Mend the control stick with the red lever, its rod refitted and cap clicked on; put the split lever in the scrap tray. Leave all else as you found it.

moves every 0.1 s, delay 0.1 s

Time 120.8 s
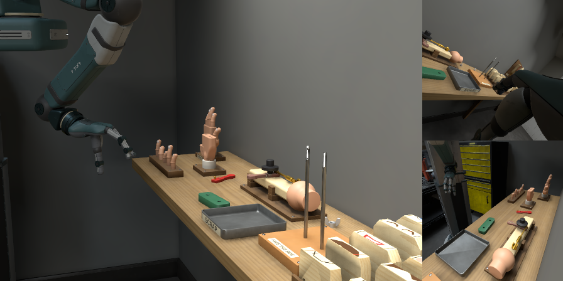C511 R439580596543588479574453453096t515488623i521606624m504606625e448484587

hold
Rm500498500
Ri498500500m500481499
Ri496500500m500456485
Ri495500500m501444462
Ri496500500m502457456
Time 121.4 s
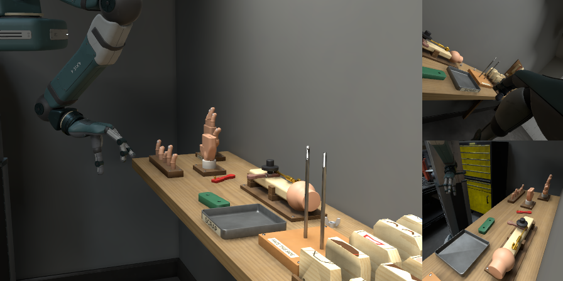C511 R439580597543588479574453453087t515488623i519605624m504575619e448484587

Rm502480467
hold
Rm501498493
Rt500501501i500498501m500500495
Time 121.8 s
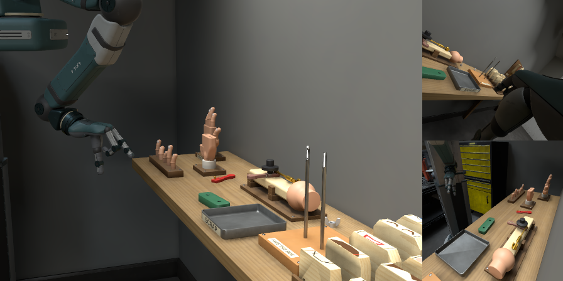C511 R439580597543588479574453453072t515488623i516605624m506544579e448484587

R504499500500499500500t500511502i500484500
R512499500500497501500t500512502
R525497500501495502500t500514501
R539494501501493503500i500489486
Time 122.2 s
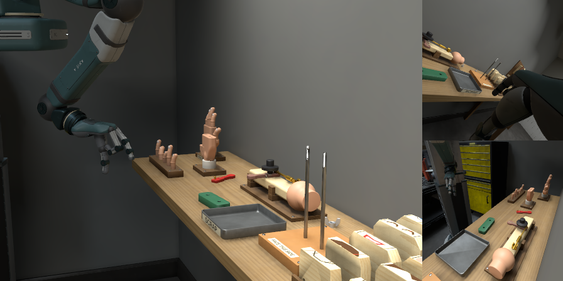C511 R443580597542588481576454455055t515497625i516590624m506544574e449482588

R549491502501491504500i500488484
R553488503501491505500t500501497i501490485
R555488505501491504500t500505493i501493493
R555489508501491503500t500511485i500497498
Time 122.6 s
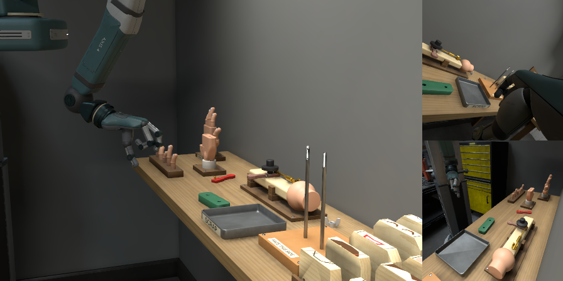C511 R463576598539591487584459464041t515504624i516577608m506544574e455464596

R555493510500492501500t500511484i500497500
R554496512499492499500t500510487
R554499514499492499500t500503500i501497499
R554500516499492500500t500508501i502489496m500500497
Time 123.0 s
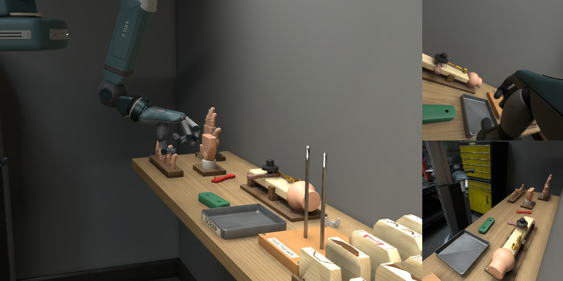C511 R486574603540591491588459475026t516518608i516573608m506544574e457452605

R553500519500492501500t500503498i500498499m500499500
R552501522500493501500t501510494i501493498m500500498
R550503524500493502500t501496497i499506502m500500502
R550506526500493503500t501499499i500503501m500500501
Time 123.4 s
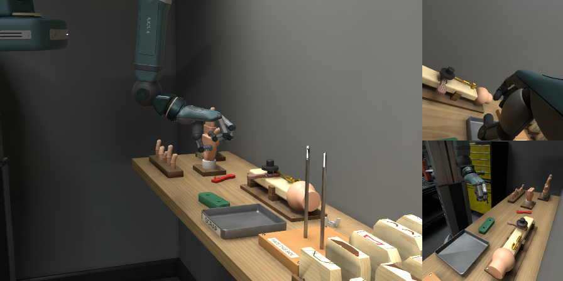C511 R508575612539592495591461485015t516525606i518567605m506543573e458449614

R548508529500493503500t500496501i499506502
R546509531500492504500
R544509533500493505500
R542509534500493505500
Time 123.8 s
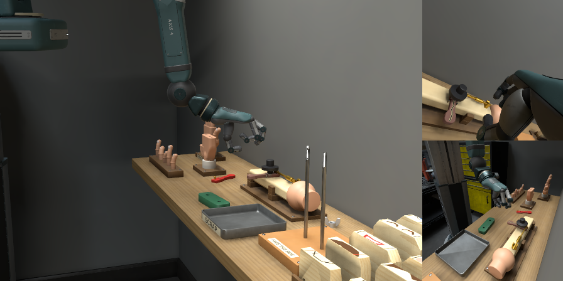C511 R527578624534594499594466495022t516521606i517572607m506543574e460453623

R535507530500494505500
R525505523500495504500
R514503514500497502500
R506501507
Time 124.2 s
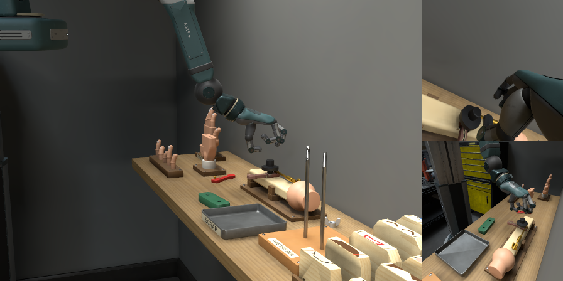C511 R540581636528596501596472502022t516521607i517573607m506543574e461458629

hold
hold
R499500499500500500500
R500503499500500503500
R501506499500500506500
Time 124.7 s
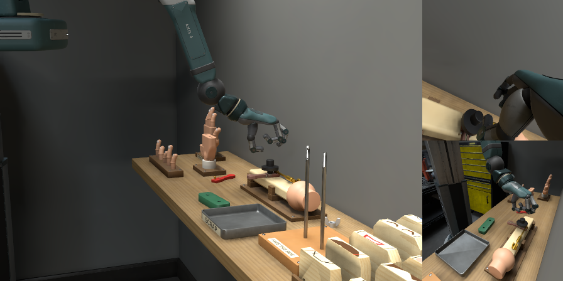C511 R541582636527596501596473503022t516521607i517573607m506543574e461459630

R501511500500500512500
R501515499500500516500
R501516499500500516500
R501515499500500512500t501505500i501495500
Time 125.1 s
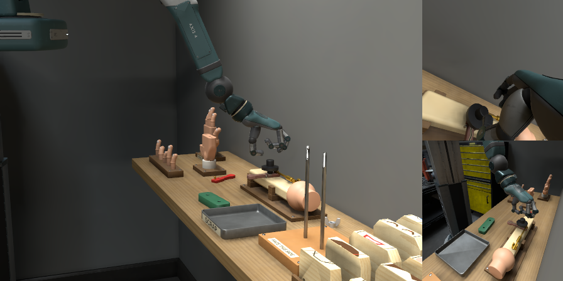C511 R540586636512599500599488503022t516521607i517573607m506543574e461462630

R500515500500500507500
R500514500500500503500
R500510500i500495500
Rt500502500
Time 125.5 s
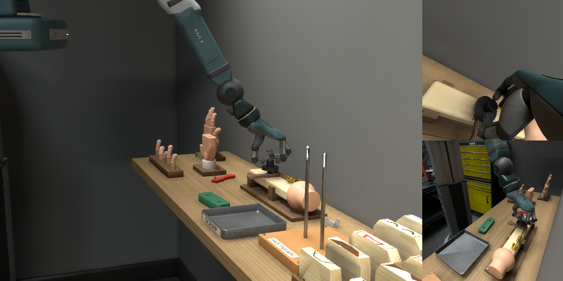C511 R540593636500600500600500503015t517525607i518568607m506543574e461468630

Ri500495500
Rt500503500i500495500
Rt500503500i500495500
Rt500504500i500501500
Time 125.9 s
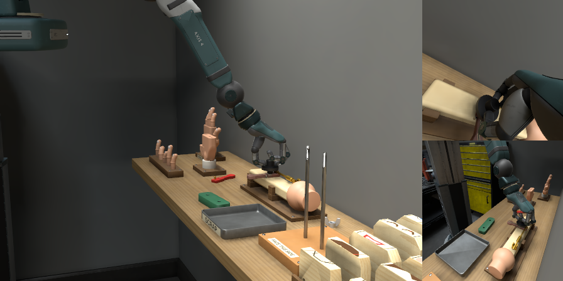C511 R540593636500600500600500503011t517528607i518563608m506543574e461469630

Ri500501500
Rt501507497i502491496m500500499
Rt502515492i504482490m500500497
Rt503521487i505477485
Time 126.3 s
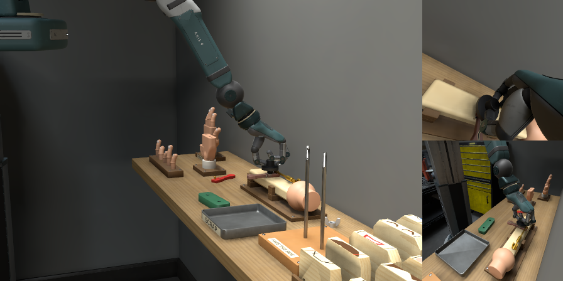C511 R540593636500600500600500503007t517531607i518563608m506543574e461469630

Ri505478486m500500497
R500497500t503523487i505477485m500500497
R500494500m500500497
R500490500m500500497
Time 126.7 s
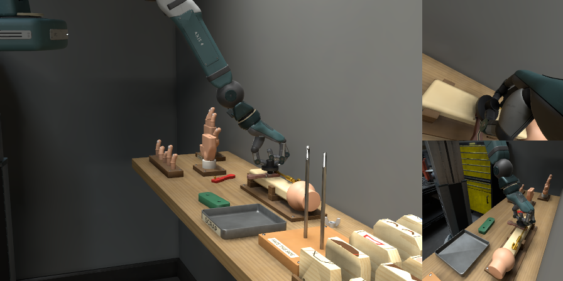C511 R540593636500600500600500503007t517531607i518562609m506543570e461468630

R500484500
R499480500m500500497
R499485500
R501492500t503522486m500500497
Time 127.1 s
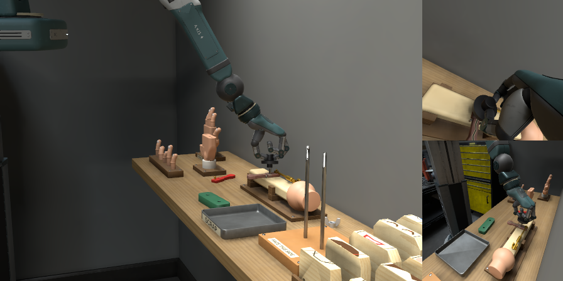C511 R540588636500600500600500503005t517531607i518560609m506543567e461464630

R501497500
hold
Rm500501499
R500499499t502520487i505479486m500501499
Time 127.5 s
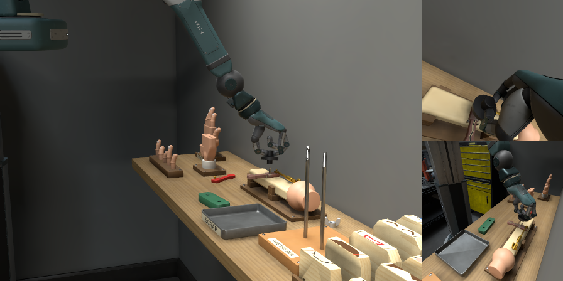C511 R540586636500600500600500503005t518532607i518561609m506543564e461461630

R498495497500501499500t501517489i504482488
R495493492501503497500t501515491i504484490m500501499
R489502481503507492500t500513492i503485491
R483515471505511489500t500512493i503486492
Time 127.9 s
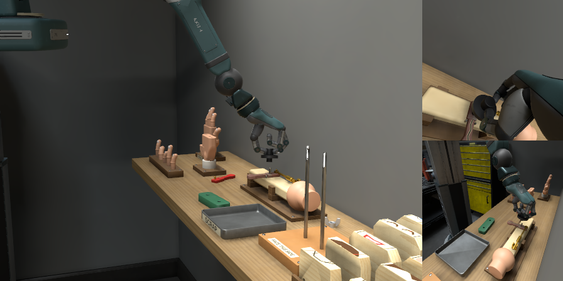C511 R540584635502600501600498501006t518532607i518561609m506544563e461459629

R479526465506513491500t500511493i503487492
R479531462506514495500i501487492
R480533462506514500500t501510494i501488492
R482532464506514503500
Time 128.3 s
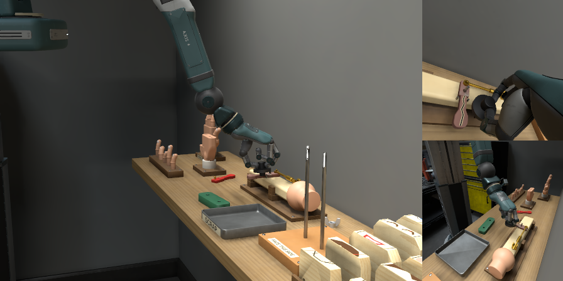C511 R533593622514599507598487483006t518532607i519561609m506545563e461465622

R486530471505511505500
R490526479504508504500
R495519488t500509494i502489493
R498513495500501501500t500507497i502491495
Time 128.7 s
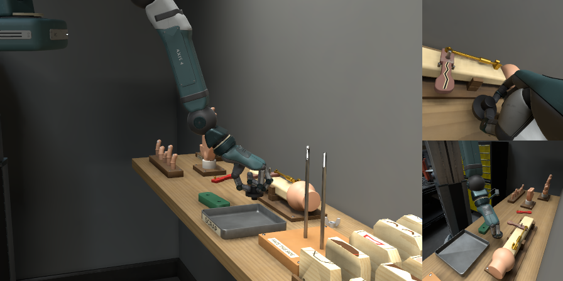C511 R527607609510599513594495466006t518532607i518561609m506545563e459477614

R499508499t500502499i501497499
Rt500499500i500501500
R500501500t500496501i499503500
Rt500494501i499506500
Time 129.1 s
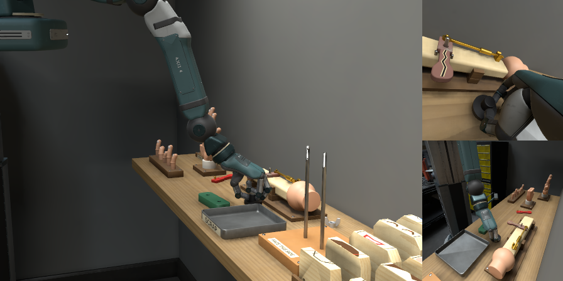C511 R526610609510599513594495466007t518531607i518561609m506545563e459479614

Rt499489499i499512499m500499505
Rt499492499i499510499m500499506
Rm500500506
Rt499499500m500500506
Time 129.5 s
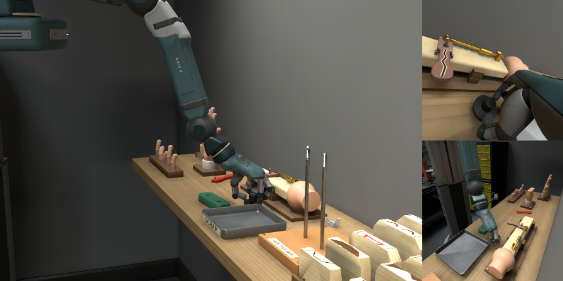C511 R526610609510599513594495466021t517522607i517571608m506544566e459479614

R500499500m500500505
R500492500m500499504
R501484500t501505500i501495500m500500503
R505477502497496499500
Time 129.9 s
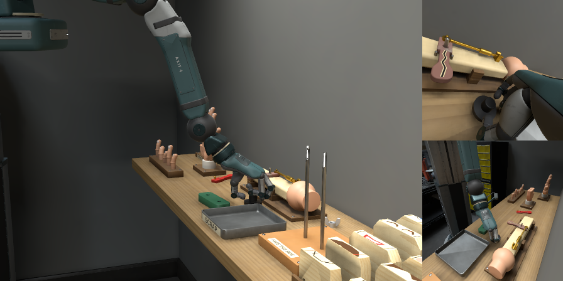C511 R526609609510599513594495466023t516520607i517573608m506544573e459478614

R510474505493492497500t501505500m500500501
R516479508490488496500t500499499i500499499
R519486510489486495500t500502499i500496499m500500498
R519492511488486495500t500498500i500498500m500500499
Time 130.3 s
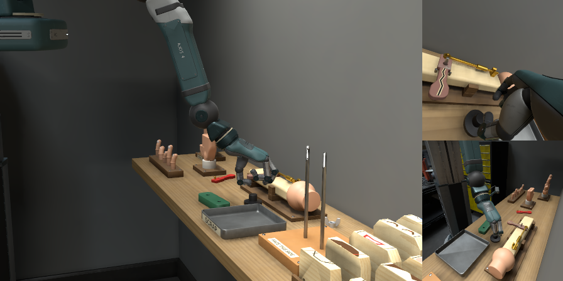C511 R530599610513599506596489476016t517525607i517568608m506544574e460470616

R519494511487486495500t500503499i501495499m500500498
R519495511487486495500t500501500i500499500m500500501
R519495511487487494500i500502500
R519494510487487494500i499503501
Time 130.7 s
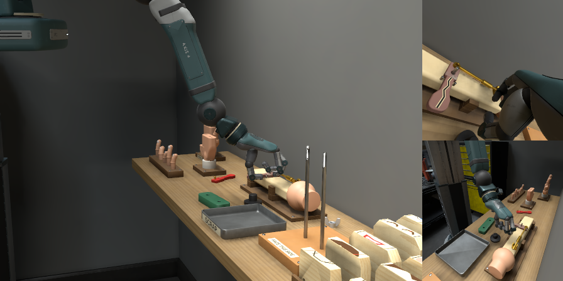C511 R539596614520597491598479499013t517526606i518565607m506544573e460472619

R519495510486487494500
R519495510486488494500
R518495510487489494500
R515496508489491495500
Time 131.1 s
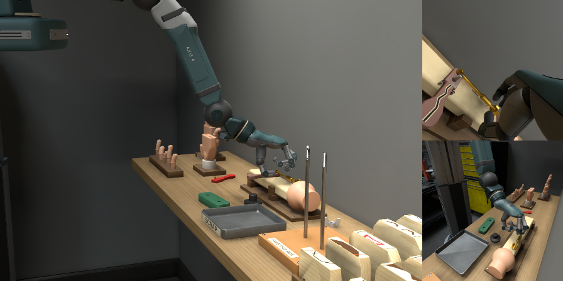C511 R547594618532592477594473522014t517526606i517568608m506544574e460476623

R510497506492494496500
R505498503496497498500
hold
hold
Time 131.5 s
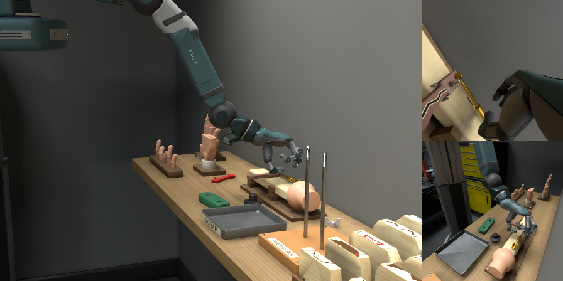C511 R552592620540587470589471534014t517526606i517568608m506544574e460478625

hold
R500502501500500502500
R500503501501500506500
R501505500501500510500
R502507500501500513500
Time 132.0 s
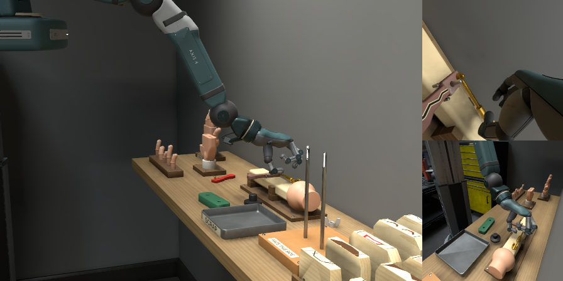C511 R552593621535589470591476534014t517526606i517568608m506544574e460478625

R502510500501500513500
R501510501501500510500t501505500i501495500
R500510500
R500509500500500502500t500504500
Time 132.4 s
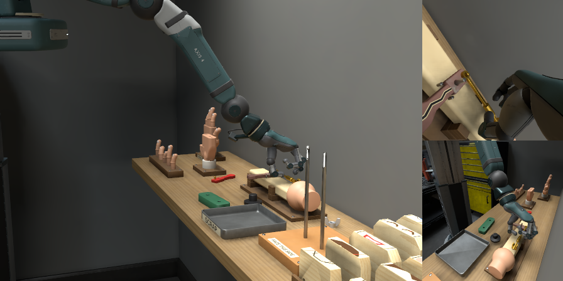C511 R552597621521593471593490534013t517527606i517567608m506544574e459481625

R500506500t500502500i500495500
Ri500495500
Rt500502500i500495500
Rt500503500i501495500
